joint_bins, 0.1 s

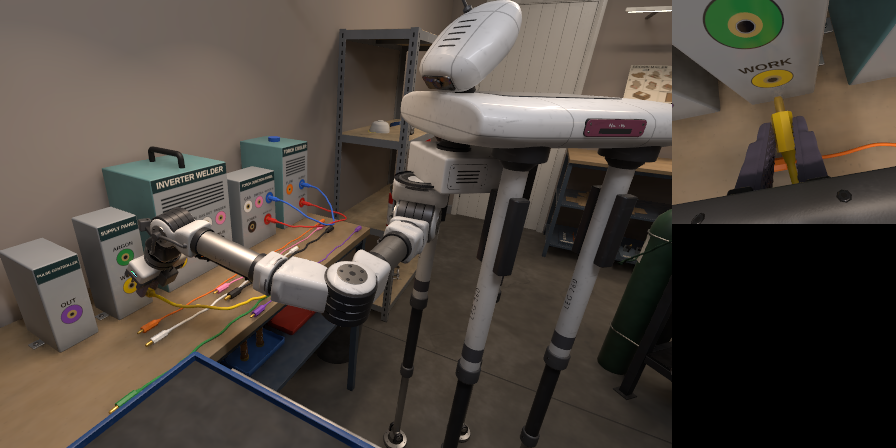R joints -54 86 79 90 91 66 4, 886 10 85, 44 -37 -82, -64 -77 1, 18. Torso joints 594. Base. Camera 613 780 558, -19 -90 -39, -98 19 3

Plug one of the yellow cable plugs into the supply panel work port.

128 128 128 128 128 128 128 0 128 128 128 128
